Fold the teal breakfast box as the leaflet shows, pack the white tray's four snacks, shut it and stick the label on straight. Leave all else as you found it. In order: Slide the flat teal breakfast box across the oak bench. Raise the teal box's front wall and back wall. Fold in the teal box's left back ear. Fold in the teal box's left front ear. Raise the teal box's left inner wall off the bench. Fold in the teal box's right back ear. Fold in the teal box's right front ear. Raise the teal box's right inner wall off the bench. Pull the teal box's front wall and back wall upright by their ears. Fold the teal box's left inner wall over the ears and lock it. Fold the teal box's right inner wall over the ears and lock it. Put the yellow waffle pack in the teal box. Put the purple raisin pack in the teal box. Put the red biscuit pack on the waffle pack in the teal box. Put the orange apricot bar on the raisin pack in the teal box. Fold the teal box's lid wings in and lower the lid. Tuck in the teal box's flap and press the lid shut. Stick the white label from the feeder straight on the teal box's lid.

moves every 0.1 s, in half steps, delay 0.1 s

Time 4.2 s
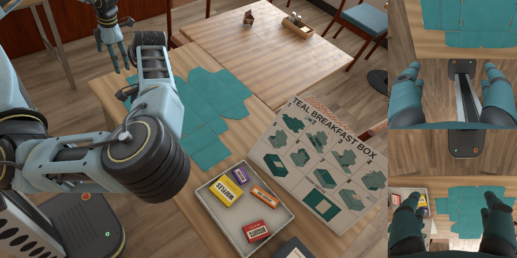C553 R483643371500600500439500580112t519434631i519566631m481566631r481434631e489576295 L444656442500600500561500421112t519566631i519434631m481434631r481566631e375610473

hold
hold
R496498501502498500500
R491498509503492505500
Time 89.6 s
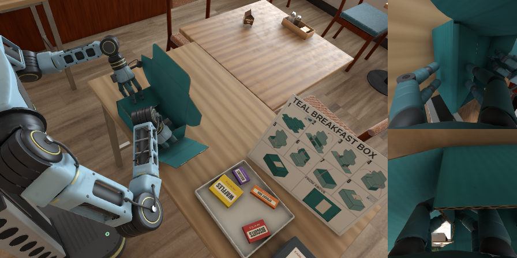C553 R497712396534590527439499580000t517493631i519508627m481509631r481493625e481660305 L460705440537587466554450432046t518531631i519469631m481469631r481533631e367672438

R500500500 L505534491553500540500
L505532491549500537500r500497500
L505524495540500530500r500497500
L503516496529500522500r500496500
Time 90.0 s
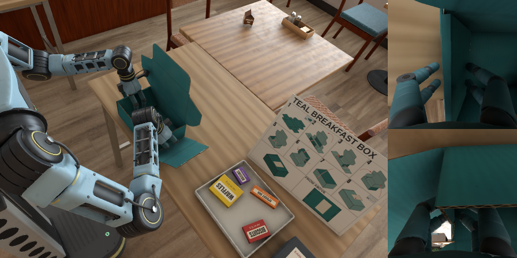C553 R497712396534590527439499580000t517493631i519508627m481509631r481493625e481660305 L461712438515599495561487422046t518531631i519469631m481469631r481532631e377670438

L500508498
hold
hold
hold
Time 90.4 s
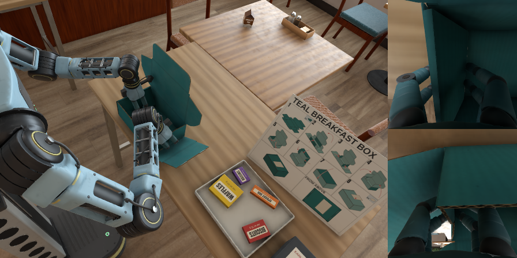C553 R497712396534590527439499580000t517493631i519508627m481509631r481493625e481660305 L461714438505600508562503421046t518531631i519469631m481469631r481530631e383669437

L496500501t500495500i500504500m500505500
L495500503502500500500r500499499
L494500503t500495500i500504500m500505500
L493500505t501500500i500504500m500505500
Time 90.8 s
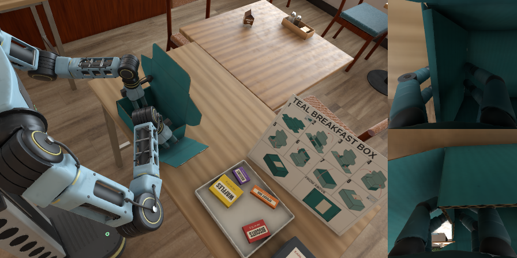C553 R497712396534590527439499580000t517493631i519508627m481509631r481493625e481660305 L461714438505600508562504421040t518528631i519472631m481473631r481530631e383669437

L493500505t500501500i500504500m500505500
L493500505i500504500m500505500r500500501
L493500505500498500500i500504500m500505500
Li500504500m500505500
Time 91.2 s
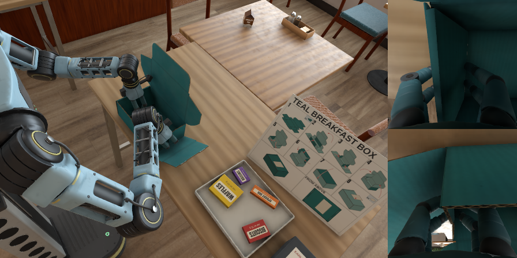C553 R497712396534590527439499580000t517493631i519508627m481509631r481493625e481660305 L460714439505600509562504421037t519529631i519476631m481477631r481531631e382669438

L494500503502498502500i500504500m500499500
L493500505i500504501
Li500504500m500498500r500500499
L495500505i500504500
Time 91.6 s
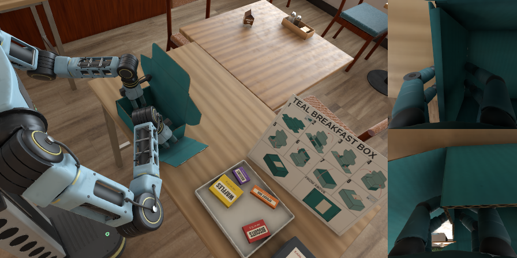C553 R497712396534590527439499580000t517493631i519508627m481509631r481493625e481660305 L460714440504599509562505422033t518529631i519480631m481478631r481531632e382669438

Li500505500
Li500505500
L496498501493500493500i500501500m500501500r500499500
L496496501485500488500t500489498i500513495m500516495r500484497
